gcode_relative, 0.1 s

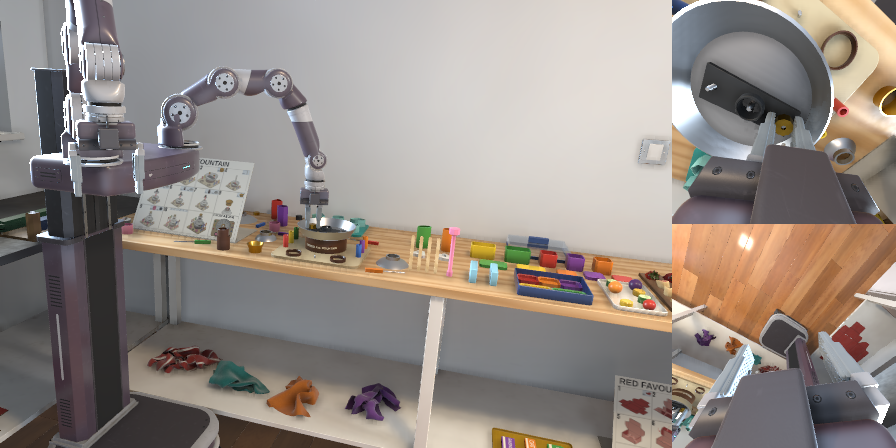R 277 -408 1136, 0 0 -100, -71 -70 0, 94. L 430 410 889, 0 0 -100, -94 -34 0, 26. Base. Camera 922 -1208 1337, -24 94 -25, 96 26 6

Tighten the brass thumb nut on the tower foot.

T2 G91 G1 X-0.1 Y-0.3 Z1.1 A0.1 B0.0 C-11.8 S15.5
